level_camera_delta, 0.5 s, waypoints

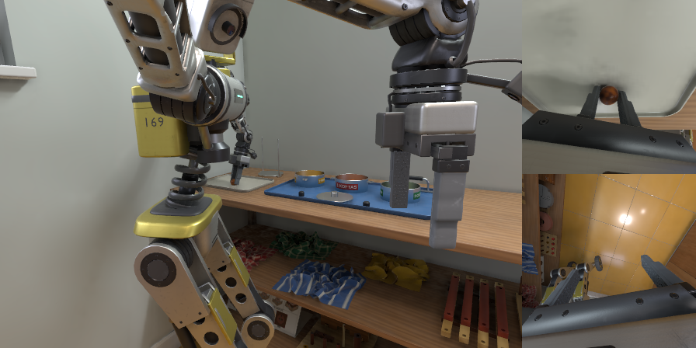R 171 120 327, 0 100 0, -10 0 -100, 110. L -131 310 1355, -25 95 -16, 53 0 -85, 32. Base. Camera 332, -1 20 98, 100 4 0

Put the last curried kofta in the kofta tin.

L541457486502501497497 B500500500
